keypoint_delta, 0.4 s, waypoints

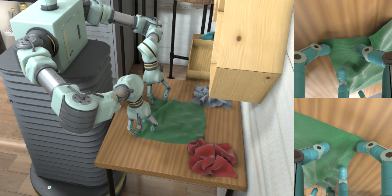R -9 822 858, 21 97 14, -88 12 46, 56, tips 0 -36 147, 31 18 146, -31 18 147. L 45 821 1042, 16 96 -24, 99 -15 8, 55, tips 0 36 147, 30 -17 146, -31 -18 147. Base. Camera 846, 0 62 79, 100 0 0

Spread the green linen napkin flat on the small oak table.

R482502502504500498496500502t500501500i504503501m500500500 L469501504499503508489501508t500500500i502498501m499500500 B500500500
